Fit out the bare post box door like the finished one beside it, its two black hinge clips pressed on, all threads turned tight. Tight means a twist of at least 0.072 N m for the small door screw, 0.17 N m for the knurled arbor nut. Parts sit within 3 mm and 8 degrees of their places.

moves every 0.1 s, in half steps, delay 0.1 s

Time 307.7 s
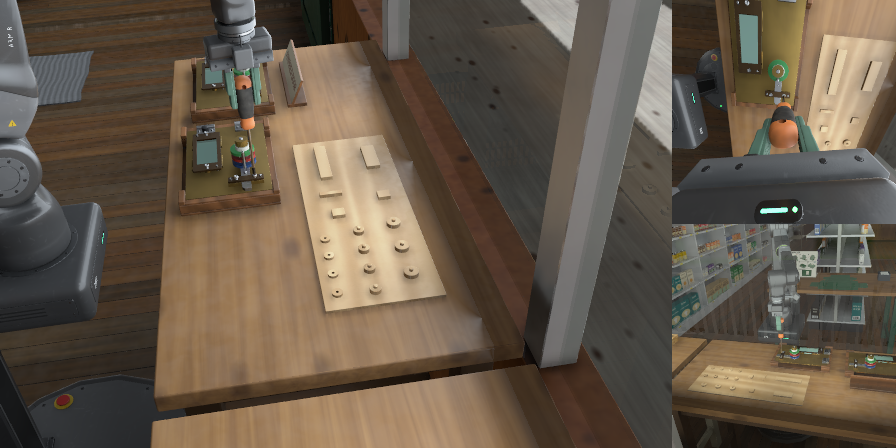C537 R453654544500600500591500541031e378549517

R498506500500434500500
R498512500500476500500
hold
hold
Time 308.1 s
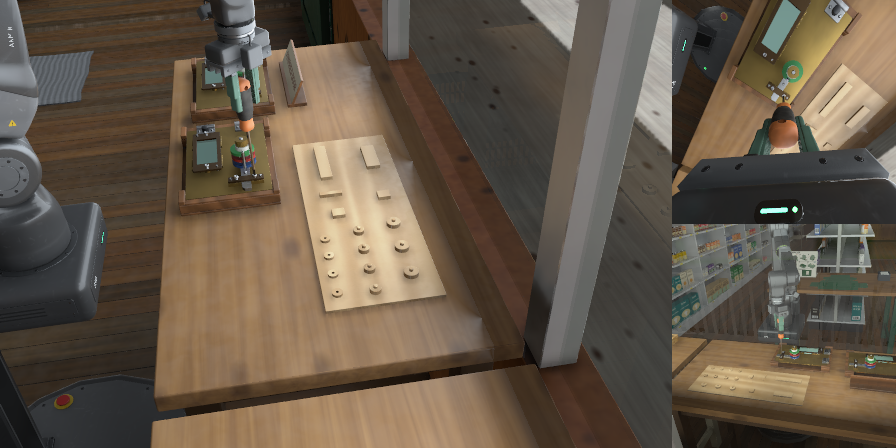C537 R453655544500600500567500574031e378549518

hold
R500506498500548500500
R498506498502596500500
R498506498502616500500
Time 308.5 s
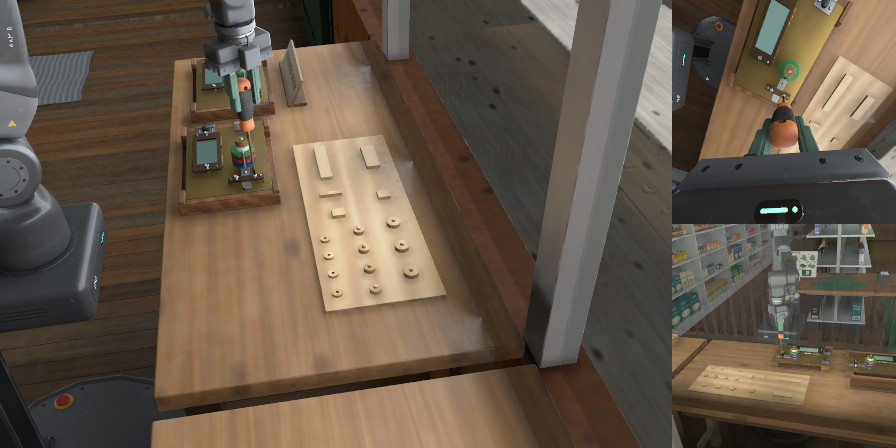C537 R453655544500600500583500556031e378549518

R498508500500618500500
R498508500500618500500
R496508499500618500500
R496508499502618500500
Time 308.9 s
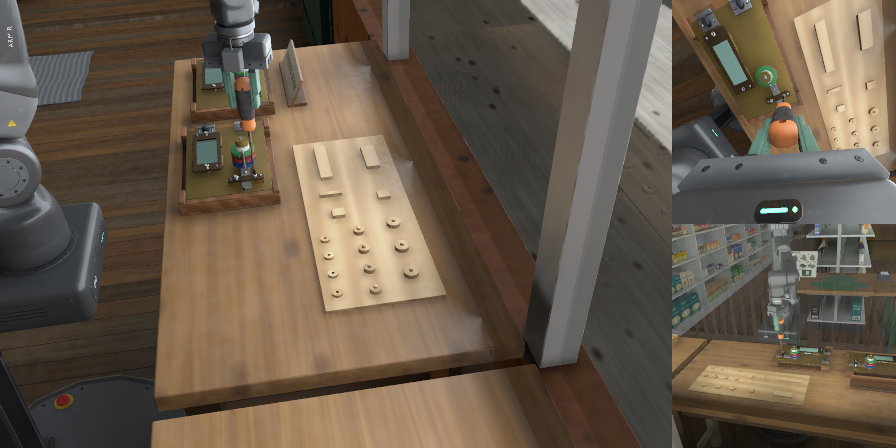C537 R453655544500600500597500474031e378549518

R498508500500618500500
R498508502500618500500
R498508502500618500500
R498508502500618500500
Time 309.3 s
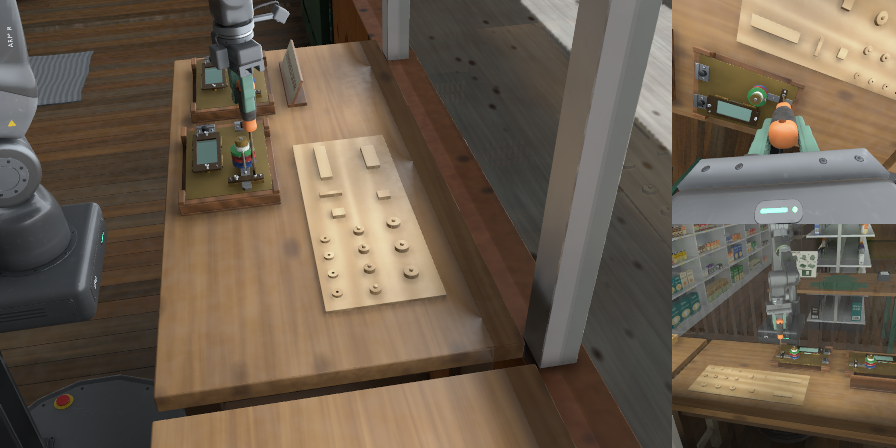C537 R452655544500600500543500410031e378549518

R498508500502618500500
R498508500502616500500
R500508502500618500500
R500508502500618500500
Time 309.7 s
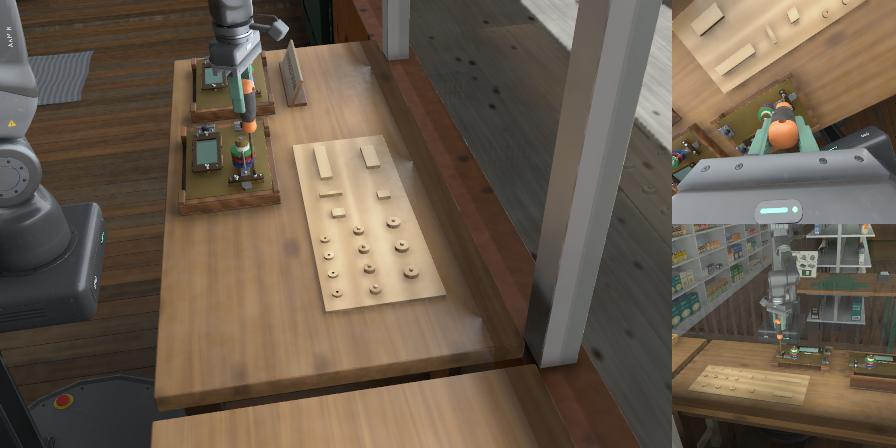C537 R452655545500600500460500408031e378549517

R500508502500618500500
R500508500500618500500
R500508500500618500500
R500508498502618500500
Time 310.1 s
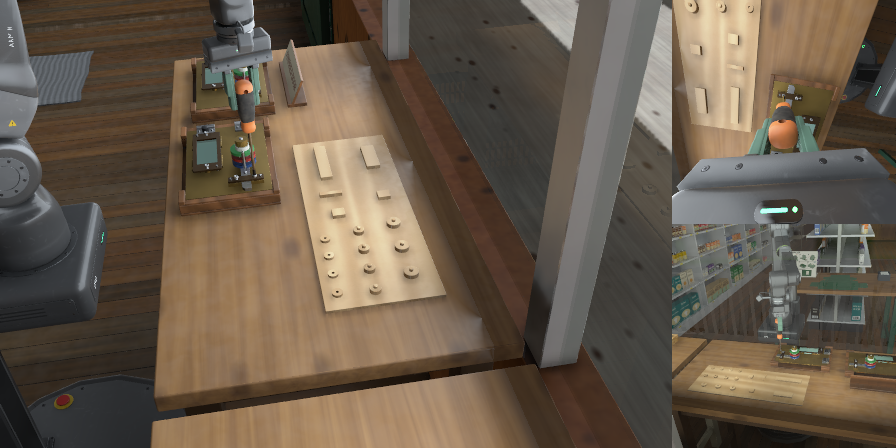C537 R452655545500600500404500471031e378549518

R500508498500618500500
R500508500500618500500
R500506500500610500500
R500500498500564500500
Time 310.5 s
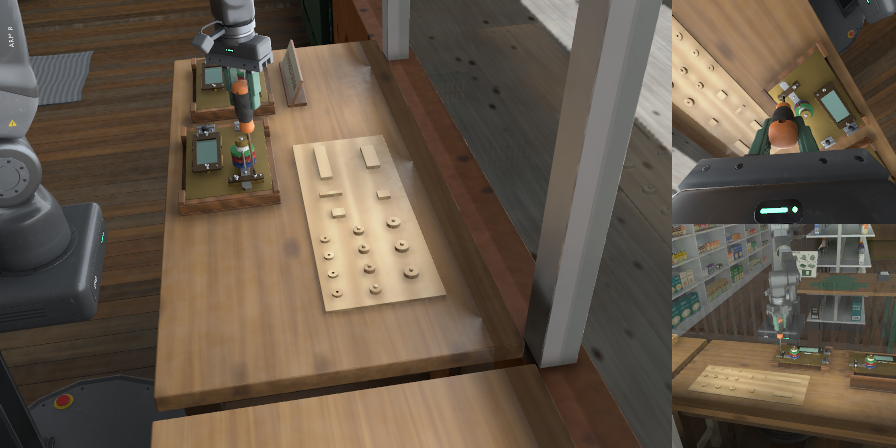C537 R453655545500600500415500553031e378549518

R500494498502510500500
R498492500500452500500
R496494499500408498500
R496498499500390500500
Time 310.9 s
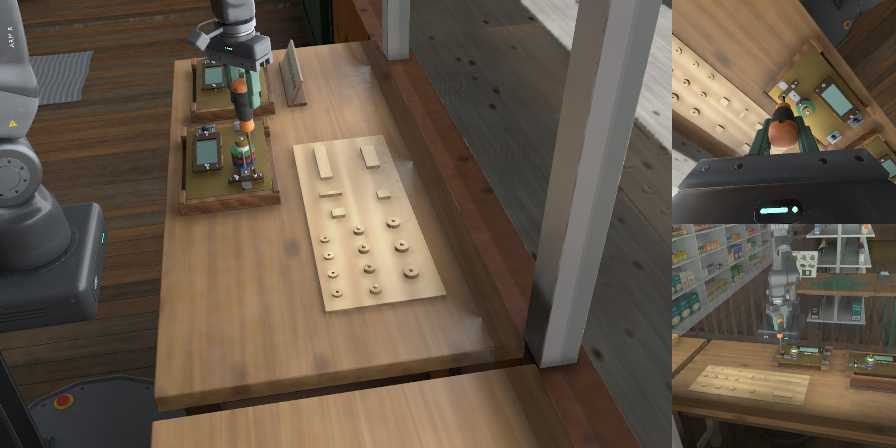C537 R453654545500600500411500546031e378549518

R496498499500386500500
R496500499500386500500
R496500497500386500500
R496498497500386500500
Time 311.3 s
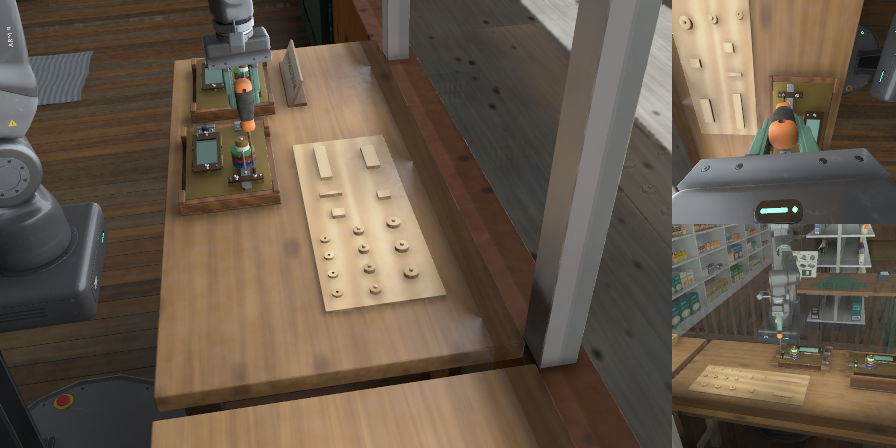C537 R452654545500600500407500464031e377549517

R498498498500386500500
R499498496500386500500
R499500496500386500500
R497500495500386500500
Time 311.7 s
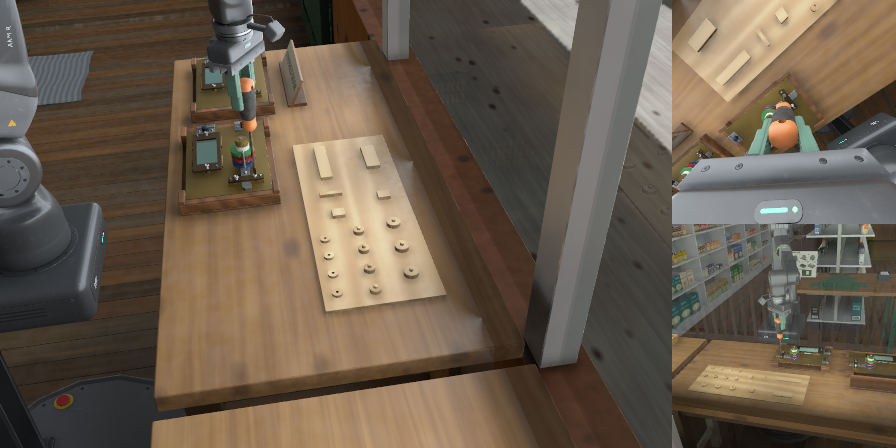C537 R452654545500600500466500406031e377549517

R498498498500386500500
R498498498500386500500
R500498498500386500500
R501500496500386500500
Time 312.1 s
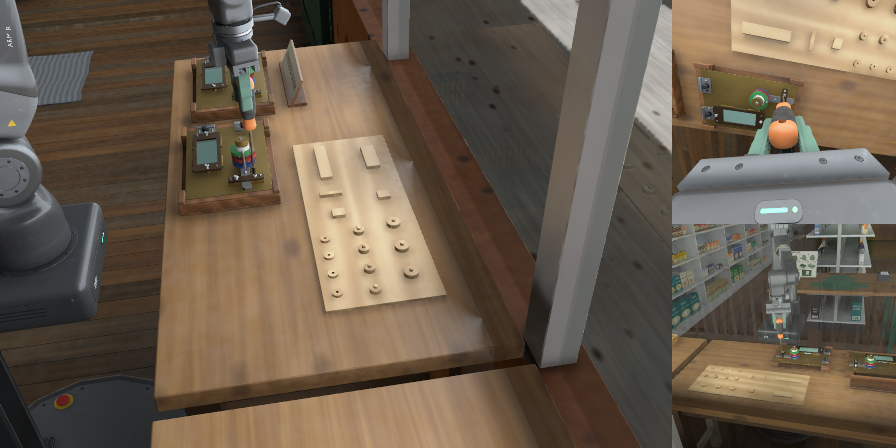C537 R452654544500600500548500412031e377548517

R500500498500386500500
R500498498500386498500
R502498498500384498500
R500498498500384500500
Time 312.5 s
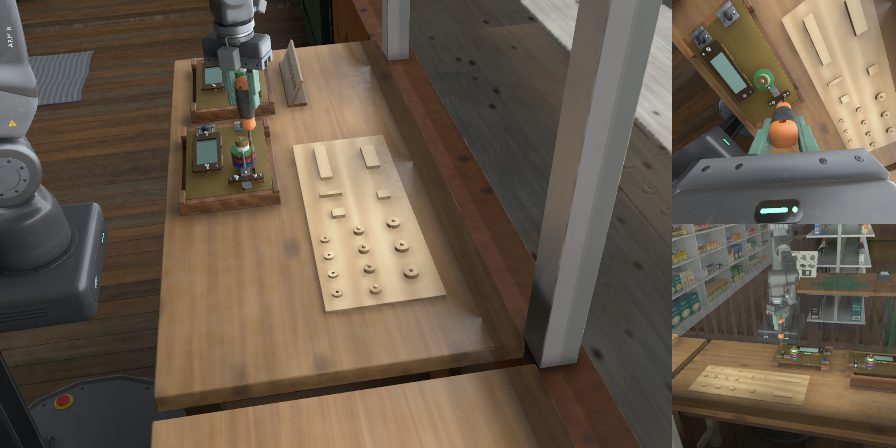C537 R452654544500600500598500479031e378549517

R500498500500386500500
R500498500500386498500
R500500500500394498500
R500506500500434500500
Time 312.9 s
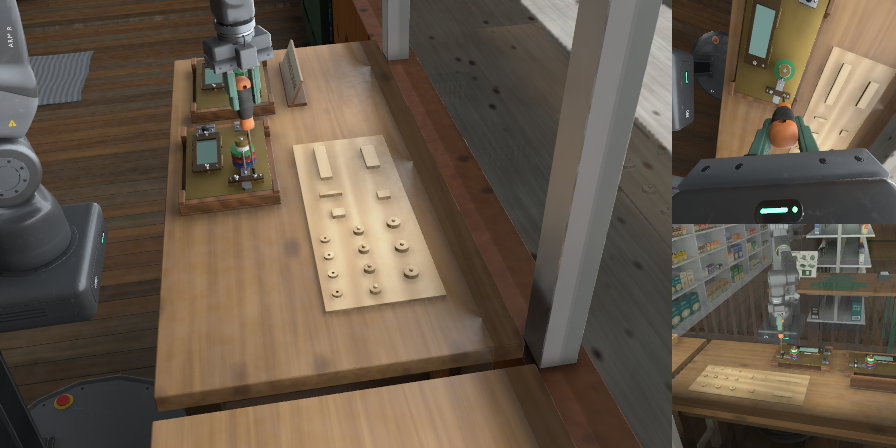C537 R453654544500600500580500559031e378549517

R500512500500476500500
hold
R498508500
hold
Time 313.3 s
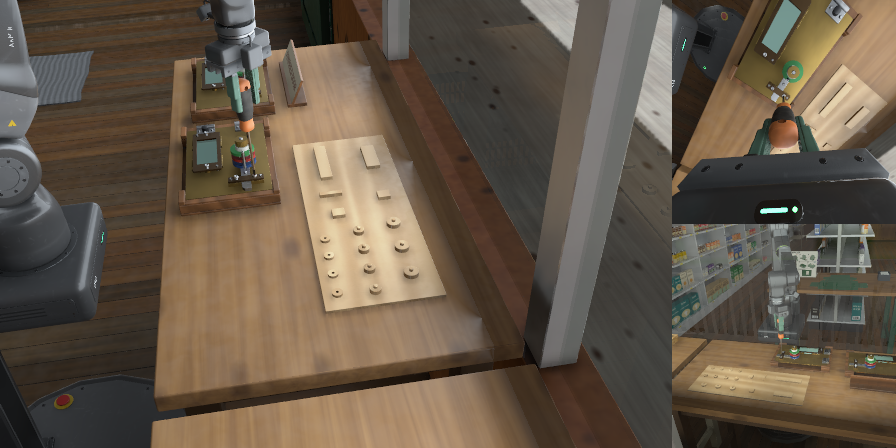C537 R453655544500600500567500574031e378549518

hold
R498508498500546500500
R498508498500592500500
R496508497502612500500
R496508497500612500500
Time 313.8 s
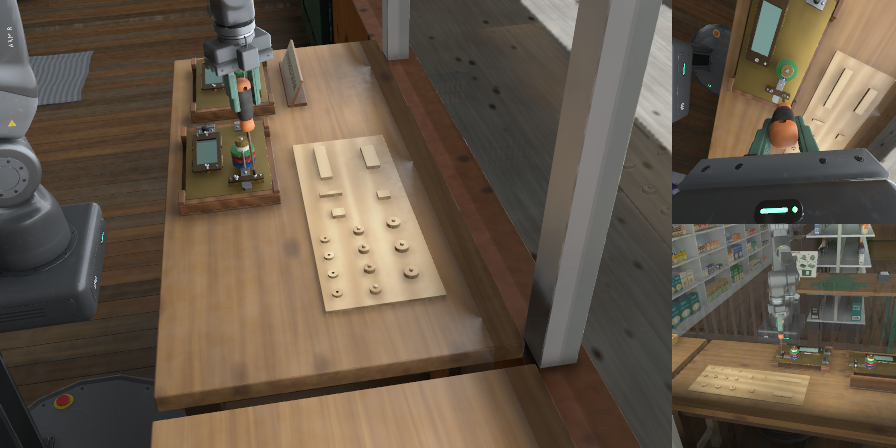C537 R453655544500600500587500549031e378549518

R496508499500612500500
R496508499500614500500
R496508499502614500500
R498508500502614500500
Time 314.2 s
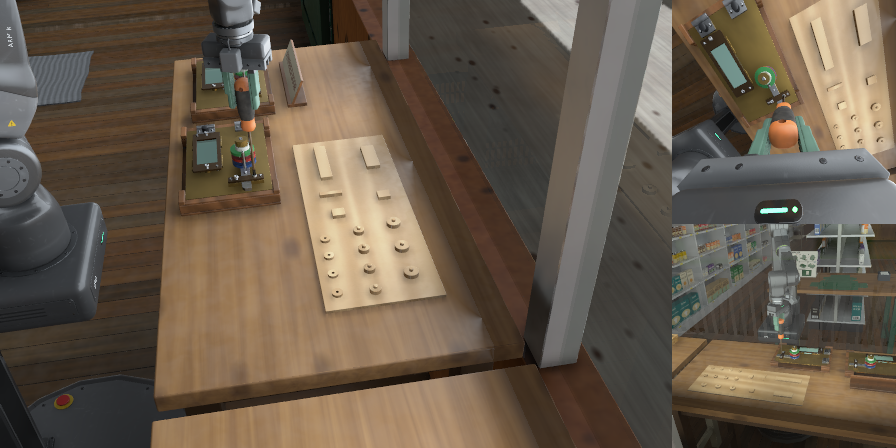C537 R452655544501600500595499469031e378549517

R498508500500614502500
R498508502500612502500
R496508501500612500500
R496508501500614500500
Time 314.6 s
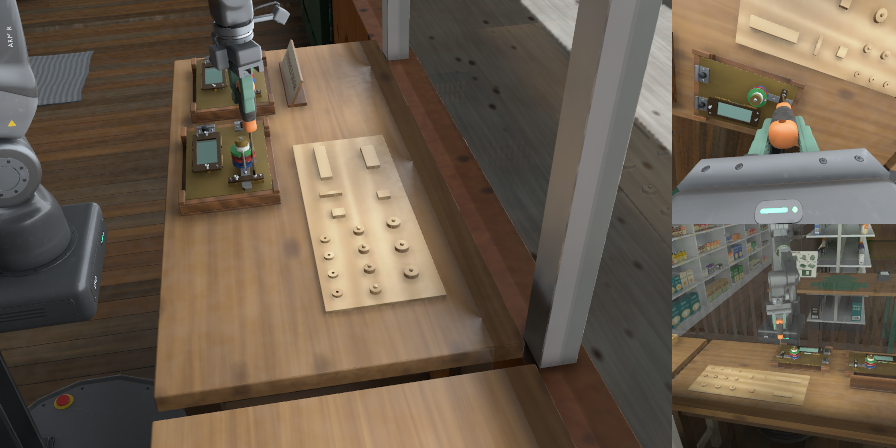C537 R452655544500600500542500409031e378549517

R498508502502614500500
R500508502502614500500
R500508502502614500500
R500508502502612500500
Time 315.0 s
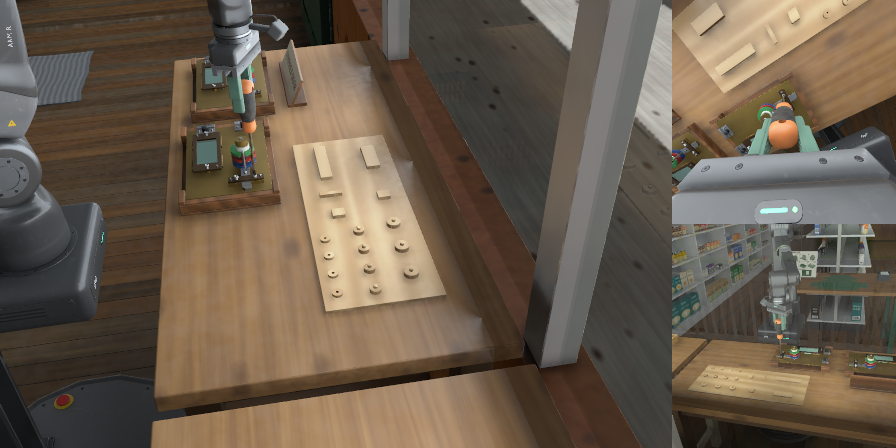C537 R452655545500600500461500408031e378549518

R500508500502612500500
R500508500502614500500
R500508500500614500500
R500508500500612500500
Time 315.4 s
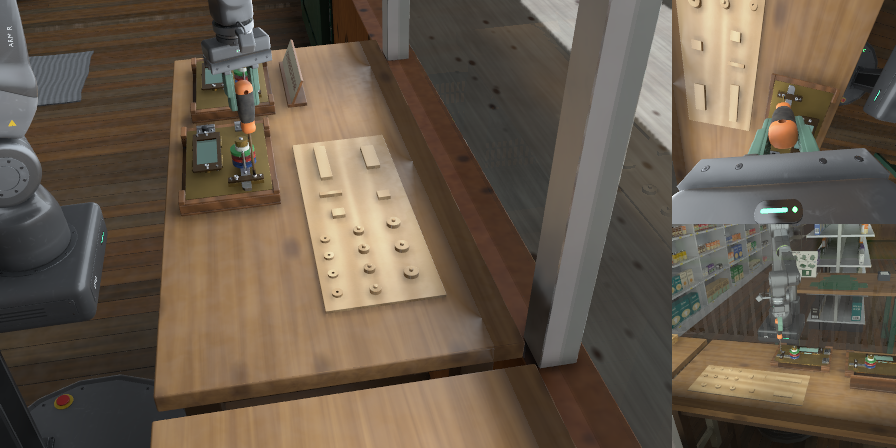C537 R452655545500600500406500466031e378549518

R500508500502608500500
R500508498502602500500
R500508500502588500500
R500508500500570500500
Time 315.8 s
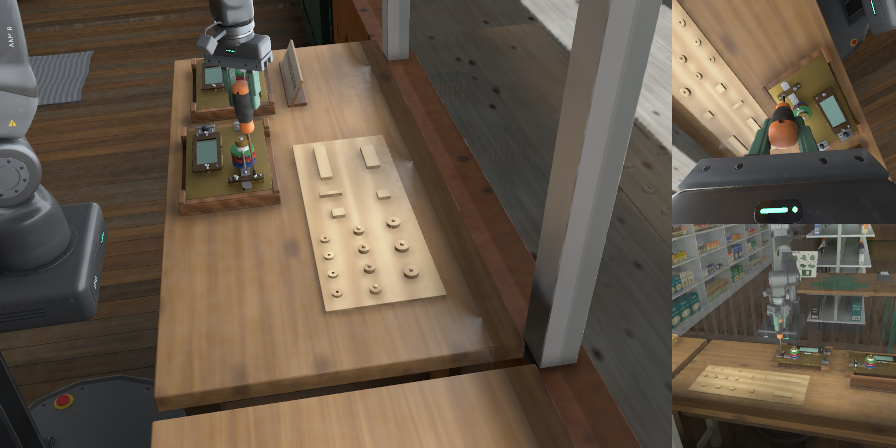C537 R453655545500600500409500543031e378549518

R500502500
R498494500502498500500
R498494500502450500500
R496494499500410500500
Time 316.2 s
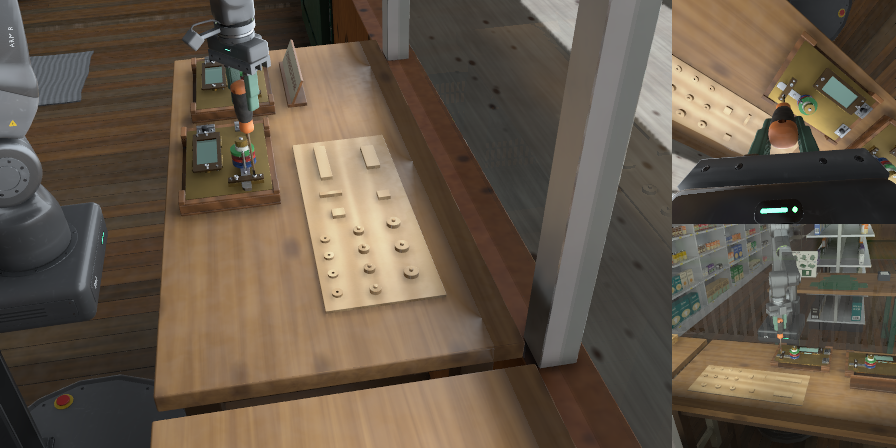C537 R453655545500600500424500565031e378549518

R496498499500390500500
R496498499500386500500
R496498497500386500500
R496498497500386500500
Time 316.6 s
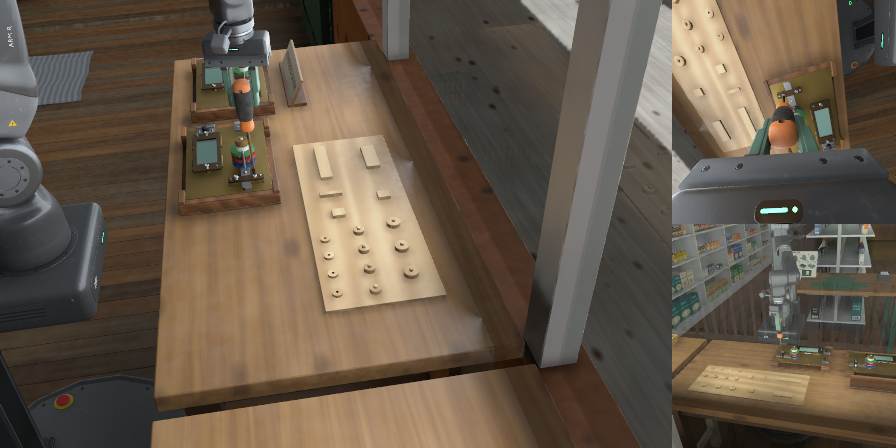C537 R452655545500600500400500496031e378549517

R497500495500386500500
R499500496500386500500
R498498498500386500500
R498498498500386500500
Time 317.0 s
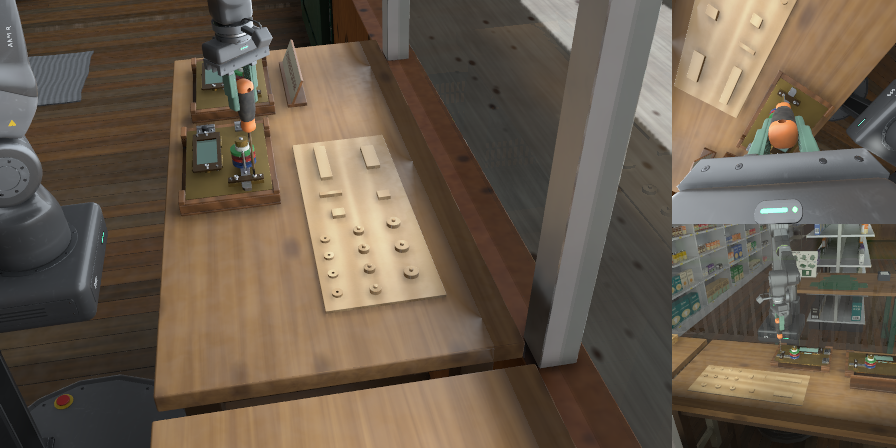C537 R452655545500600500438500422031e377549517

R498500498500386500500
R499500496500386500500
R499498496500386500500
R501498496500386500500
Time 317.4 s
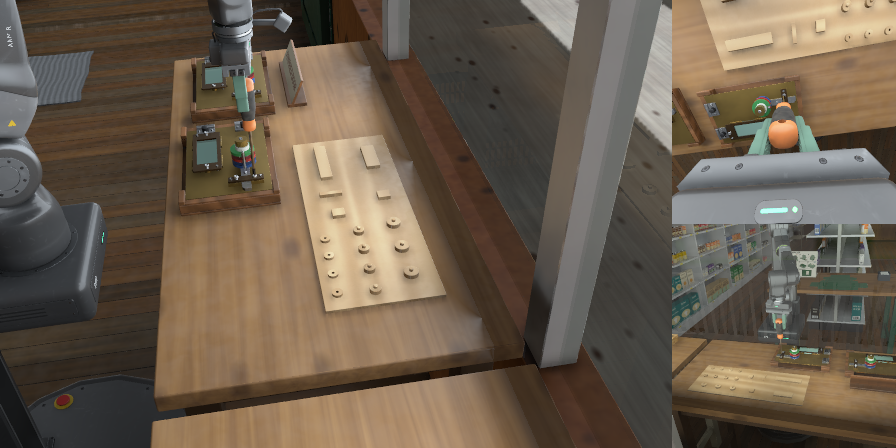C537 R452655545500600500518500402031e377549517

R500498498500384500500
R500500498500384498500
R500498498500386498500
R500498498500386500500
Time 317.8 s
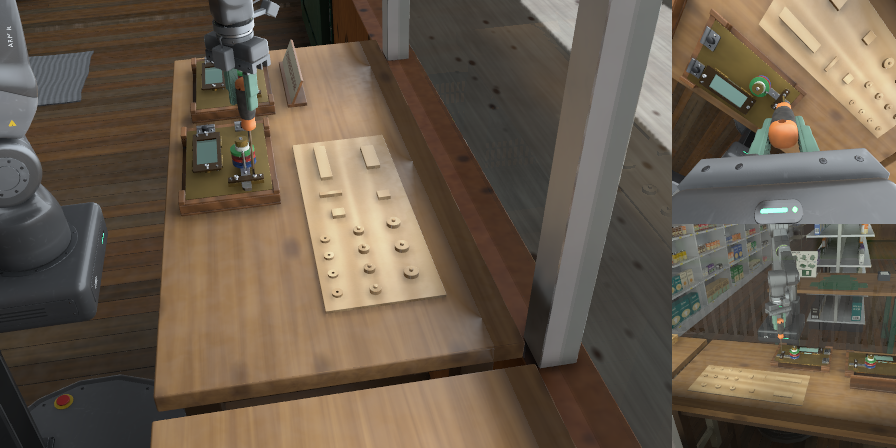C537 R452655544500600500586500449031e377549517

R502498500500386500500
R502500500500386500500
R500498500500386498500
R500500500500394498500
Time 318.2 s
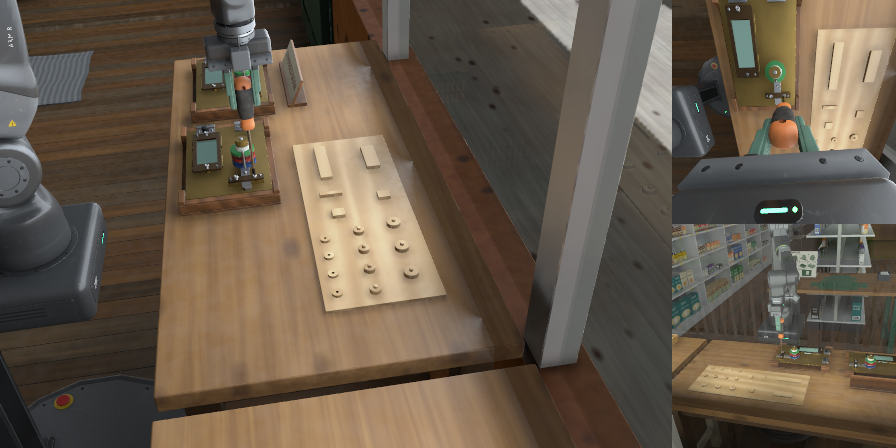C537 R453655544500600500595500531031e378549517

R500506500500432500500
R498512500
R498508500
hold
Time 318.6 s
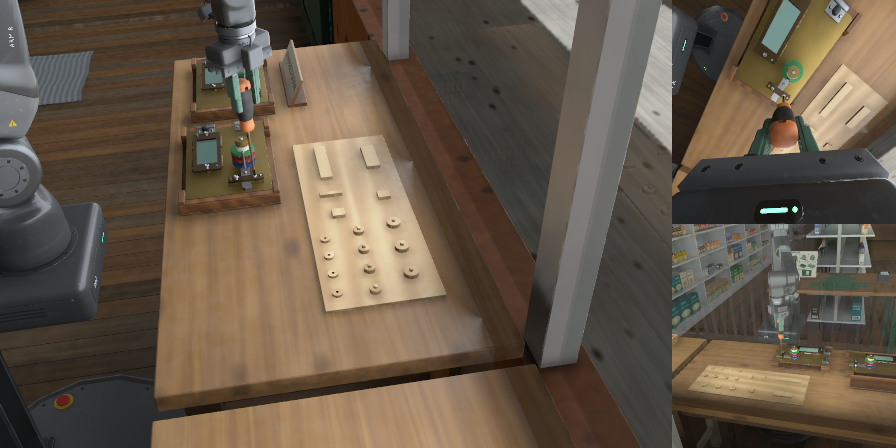C537 R453655544500600500567500574031e378549518

hold
R498508498500528500500
R498508498502556500500
R498508498502568500500
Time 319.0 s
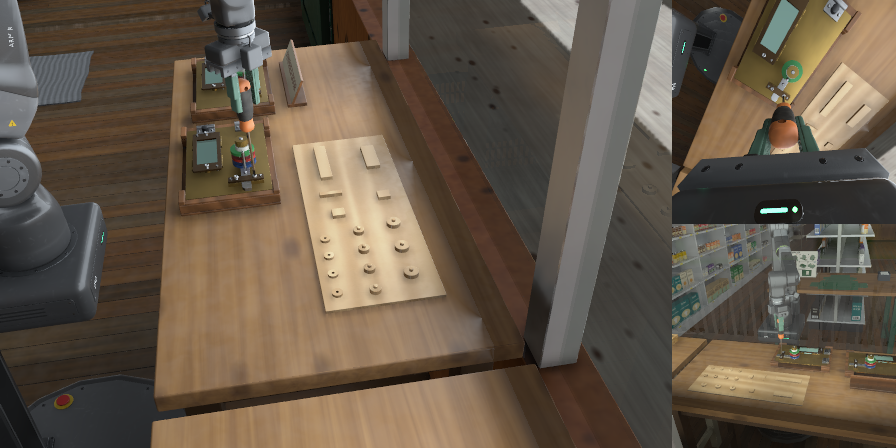C537 R453655544500600500573500569031e378549518

R498508500500568500500
R498508500500568500500
R498508500500566500500
R498508500500552500500
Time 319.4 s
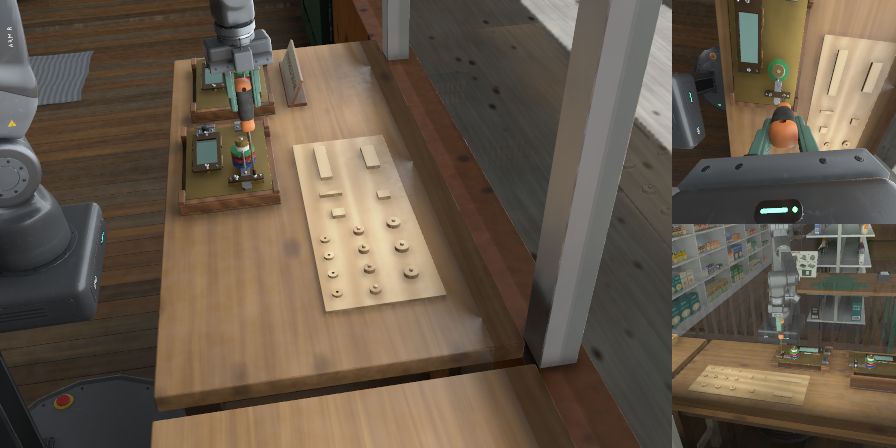C537 R453655544500600500596500527031e378549518

R498508500500534500500
R498508500502526500500
R498508498502526500500
R498508500502526500500
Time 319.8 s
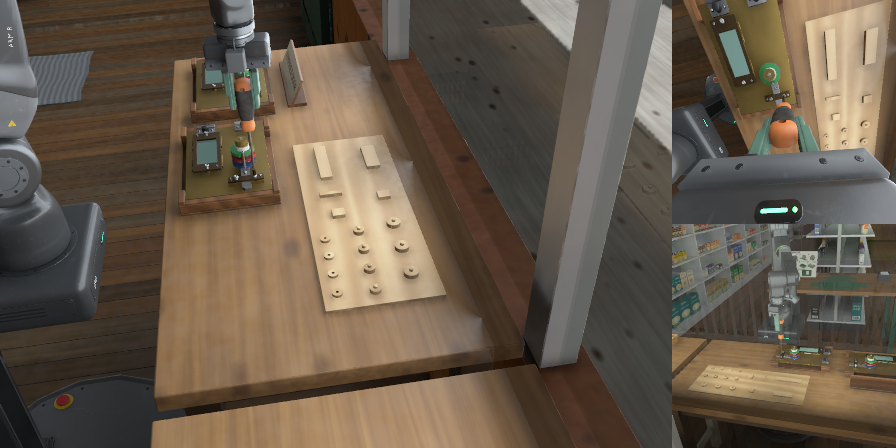C537 R453655544500600500600500499031e378549518

R498508500500526500500
R498508500500526500500
R498508500500526500500
R500500500500498500500
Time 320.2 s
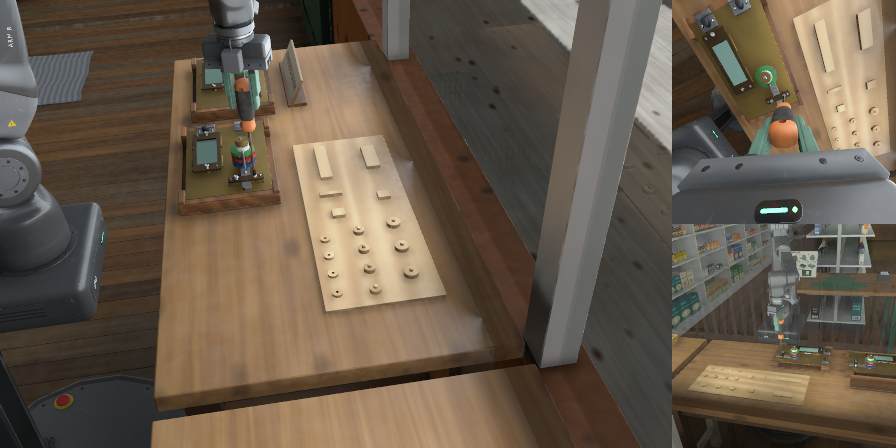C537 R452655544500600500598500482031e378549517

hold
hold
hold
hold
R498502498500518500500
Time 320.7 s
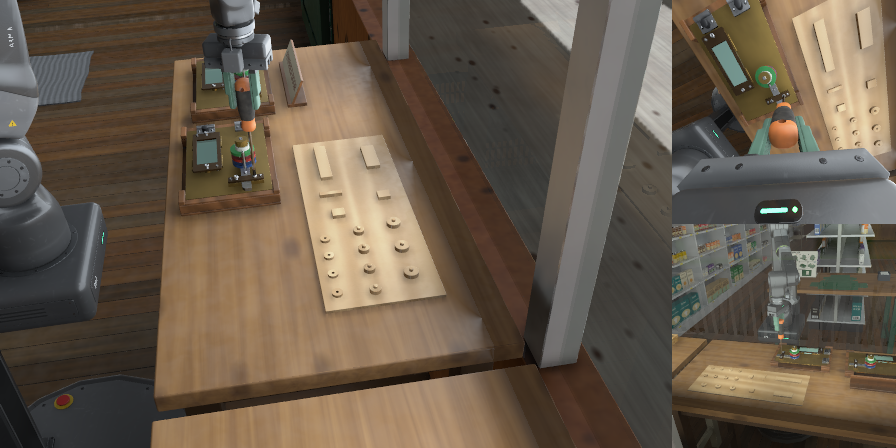C537 R453655544500600500599500483031e378549517

R498504498500534500500
R498506500500536500500
R498506500500532500500
R498506500500520500500
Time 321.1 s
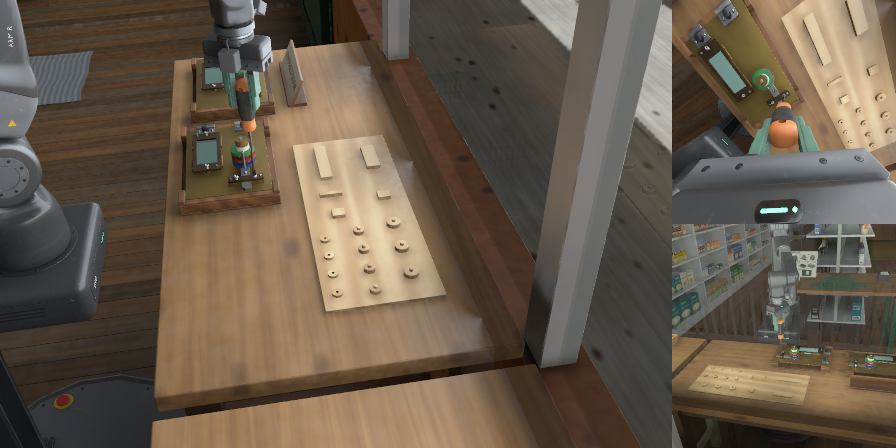C537 R452655544500600500594500466031e378549518

hold
hold
R498502498500498500500
R498500498500494500500
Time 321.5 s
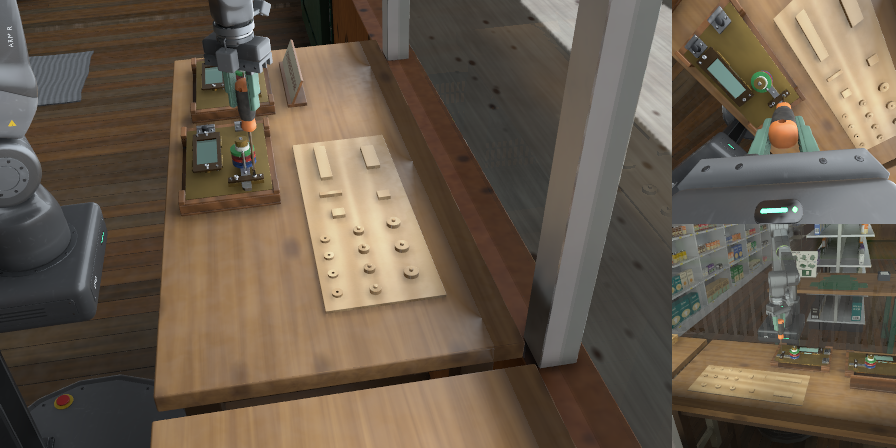C537 R452655544500600500591500459031e378549518

R498494498
R498490500500498500500
R498486500
R498486500500496500500
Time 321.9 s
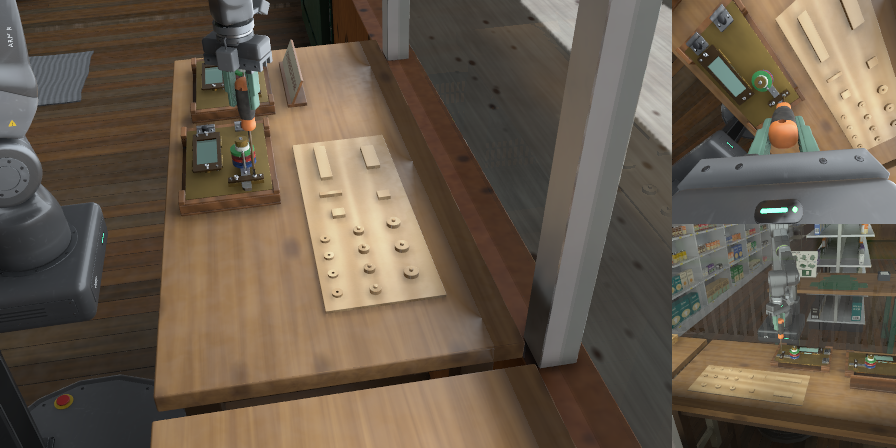C537 R452654544500600500592500462031e377549517

R494484499500482500500
R490482498500464500500
R488486498500434500500
R490494498500408500500
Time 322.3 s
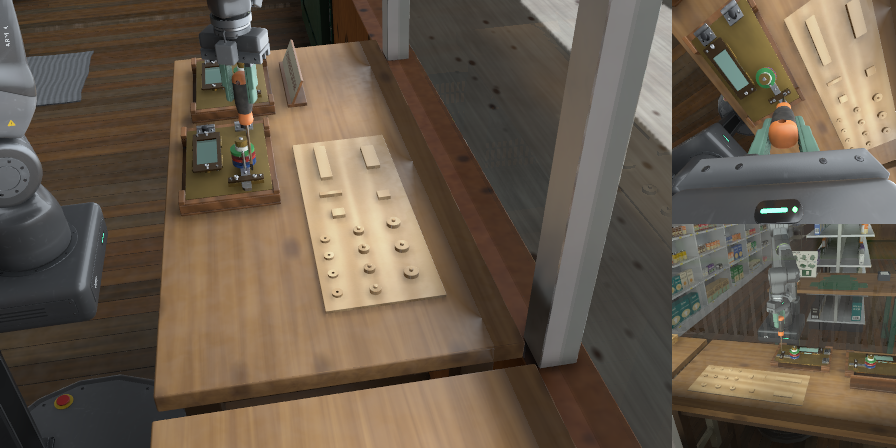C537 R451651544500600499597500475031e375548516

R490498498500398500500
R488498498502394500500
R486498496502394500500
R486498496500394498500
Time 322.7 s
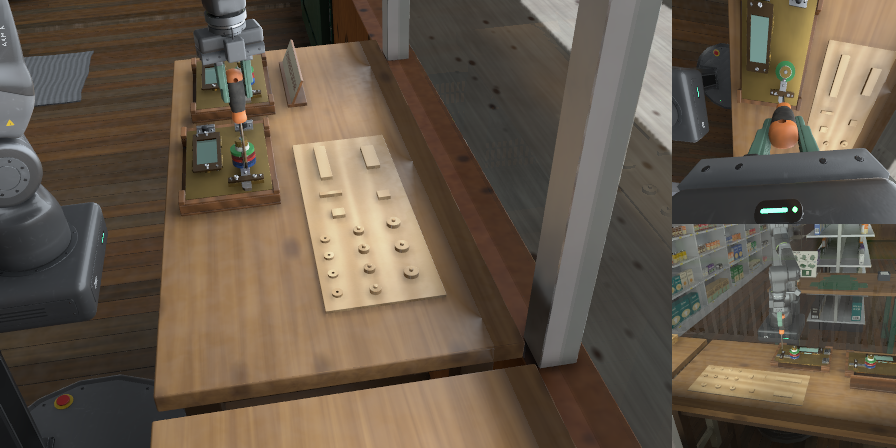C537 R449651544500600500589500546031e373547515

R488500498500394498500
R488500498500394500500
R488500498500394500500
R490500498500400500500
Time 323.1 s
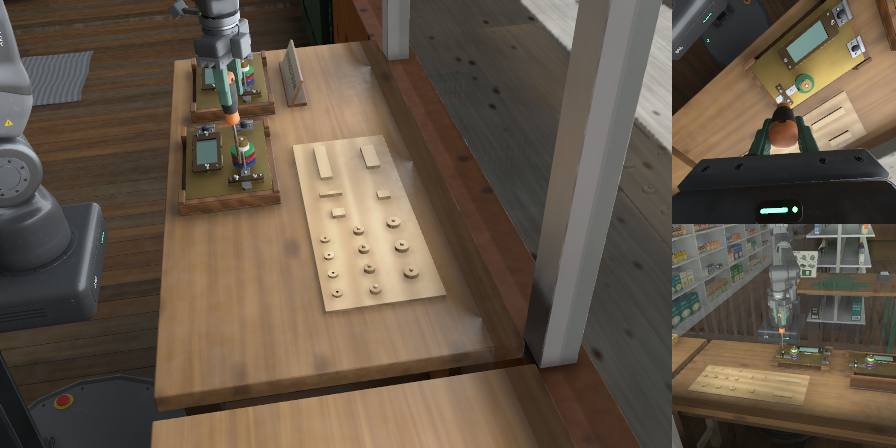C537 R447651544500600500529500596031e371547514

R488502498500424500500
R488504498500452500500
R492502499500478500500
R498500500500492500500
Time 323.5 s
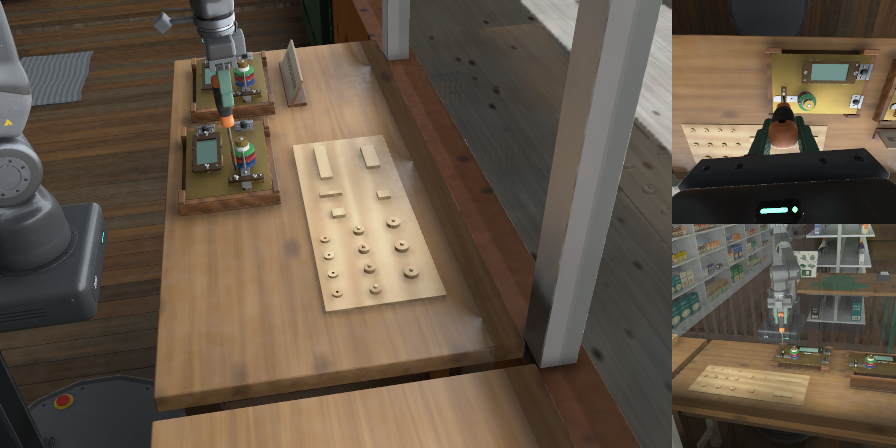C537 R444651544500600500473500596031e370547513

hold
hold
hold
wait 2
R496508499
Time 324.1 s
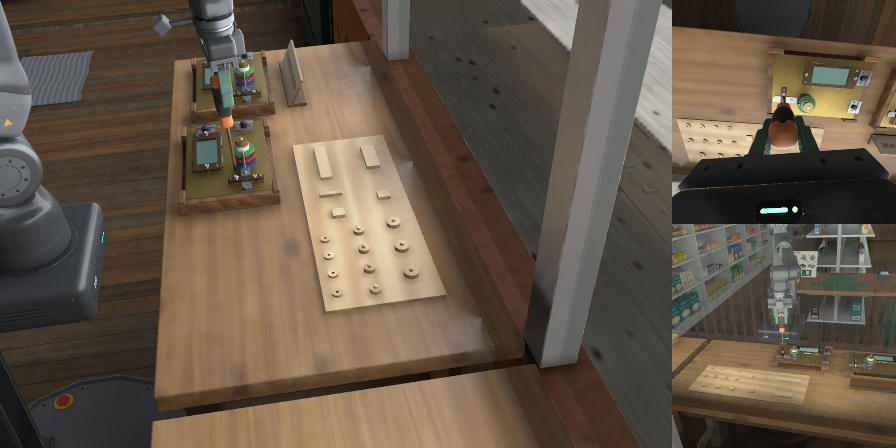C537 R444651544500600500469500595031e370547513

R496516499
R498516498
R498512498500508500500
R500506498500550500500
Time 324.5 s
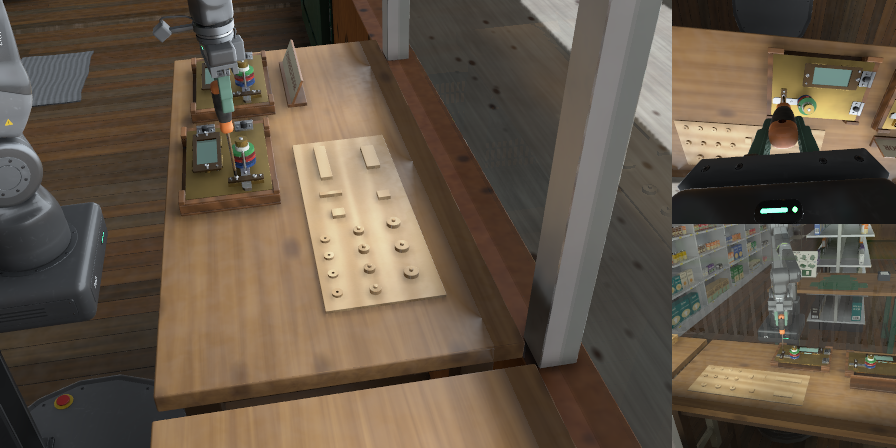C537 R444654544500600500470500595031e371547514

R498506498500594500500
R500504498500614500500
R499504496500618500500
R499504496500620500500
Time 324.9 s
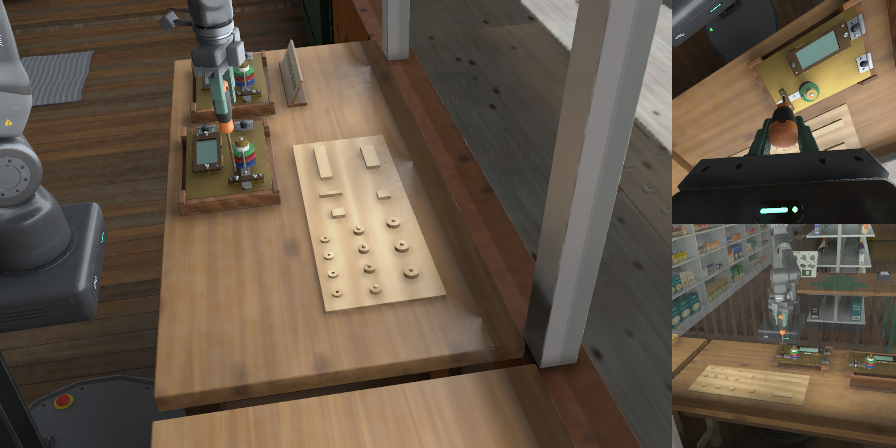C537 R444655543500600500536500593031e371547514

R498504498500620500500
R498504498500620500500
R496504497500620500500
R496504497500620500500
